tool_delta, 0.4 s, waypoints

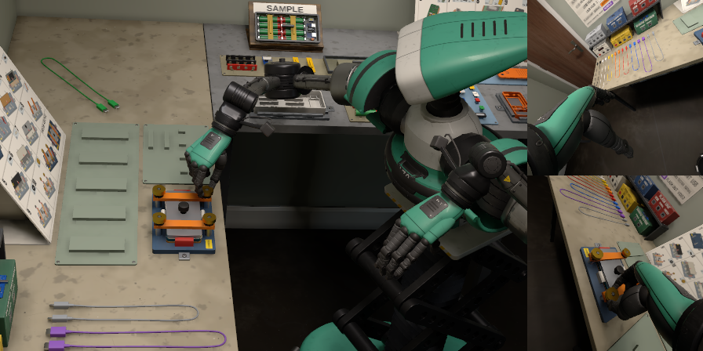R -15 1188 1601, -1 100 0, -66 -1 -75, 11, tips 12 29 124, 15 65 125, 6 45 63, -10 43 56, -22 42 51. L 353 989 1180, 0 100 1, 88 0 47, 96, tips 15 12 123, 21 -106 124, 4 -106 125, -13 -107 122, -28 -104 102. Base. Camera 1247, 6 58 81, 100 -10 0

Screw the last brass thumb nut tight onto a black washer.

R500499499500500501504t500497500i500503500m500500500r500500500l501500500 L500500500 B500500500
